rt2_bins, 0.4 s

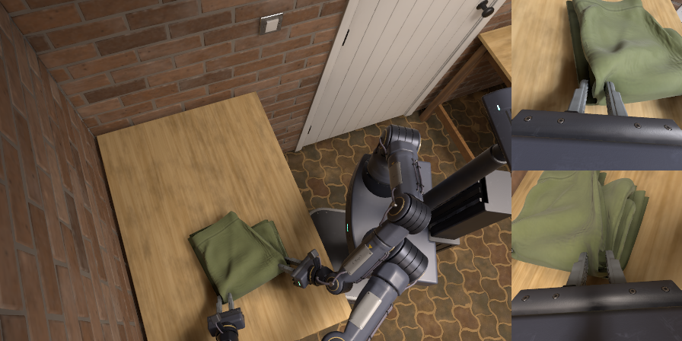R 396 223 63, 71 -28 -64, -56 -77 -29, 26. L 588 367 63, 17 -77 -61, -91 -37 21, 26. Base. Camera 555 473 1448, -1 -39 -92, -99 -12 6

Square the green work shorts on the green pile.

0 123 122 127 128 128 128 194 135 131 128 131 125 132 194 128 128 128
